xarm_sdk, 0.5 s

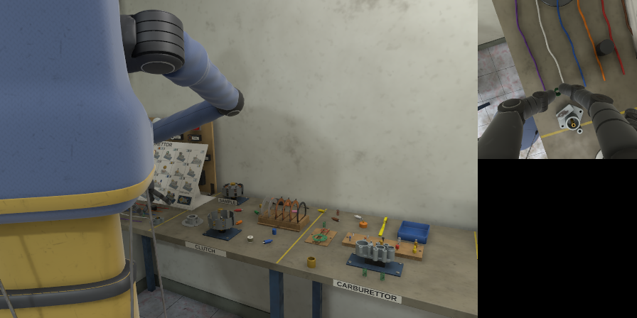R 708 -15 51, 14 9 -99, 56 -83 0, 60, tips 0 -14 176, 15 11 178, -15 126 155. Base. Camera -858 -369 632, 97 -7 -22, -8 -100 -4
arm.set_servo_cartesian([707.9, -14.9, 51.1, 179.8, -9.2, 33.8])
arm.set_gripper_position(336)
arm.move_thumb(0.0, -14.1, 175.9)
arm.move_index(15.2, 11.1, 178.0)
arm.move_middle(-15.2, 126.2, 155.4)
base.move(0.0, 0.0, 0.0)

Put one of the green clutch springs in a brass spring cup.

arm.set_servo_cartesian([674.5, -73.9, 117.3, 180.4, -10.7, 33.0])
arm.set_gripper_position(253)
arm.move_thumb(0.0, -5.8, 172.6)
arm.move_index(15.2, -0.7, 173.3)
arm.move_middle(-15.2, 125.9, 155.5)
base.move(0.0, -0.1, 0.0)
